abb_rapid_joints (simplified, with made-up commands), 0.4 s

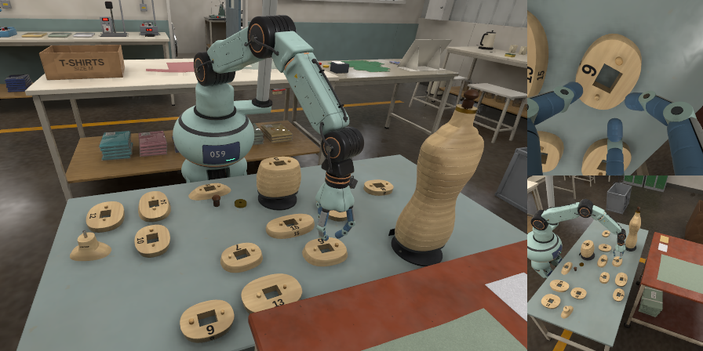R joints -17 55 69 -4 46 20, 591 186 89, 5 0 -100, 100 0 5, 43, tips 0 -47 146, 18 10 147, -18 10 147. Torso joints 275. Base. Camera 1165 -206 635, -82 28 -49, 31 95 3
MoveAbsJ [-17.0,54.7,69.4,-4.4,45.8,19.9], v10, fine, tool0;
g_MoveTo 43.3;
Set_thumb [0.0,-46.9,146.4];
Set_index [18.2,10.3,146.5];
Set_middle [-18.3,10.4,146.5];
Set_torso [275.2];
Set_base [0.0,0.0,0.0];

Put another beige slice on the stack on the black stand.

MoveAbsJ [-16.4,62.6,56.3,-4.0,50.8,18.6], v150, fine, tool0;
g_MoveTo 43.8;
Set_thumb [0.0,-46.8,146.4];
Set_index [17.6,10.3,146.5];
Set_middle [-17.7,10.4,146.5];
Set_base [0.0,-0.2,0.0];
